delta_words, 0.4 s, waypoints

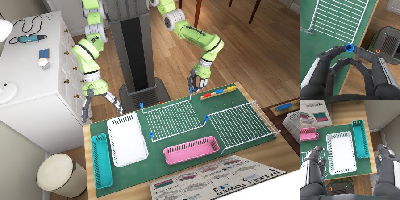R -241 614 388, 9 85 -52, -99 0 -16, 126, tips 18 -74 147, 18 74 147, -18 74 147, -18 -74 147. L 184 772 632, -26 93 -24, -59 4 81, 5, tips 18 10 145, 18 -12 146, -18 -5 145, -18 4 145. Base. Camera 870, -6 80 59, 100 8 0

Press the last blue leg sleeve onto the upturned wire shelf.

R right 0t500500500i500500500m500500500r500500500 L left 1 down 23 away 3 tipaway 0 close 5t500466476i500550457m500544460r500455458 B500500500
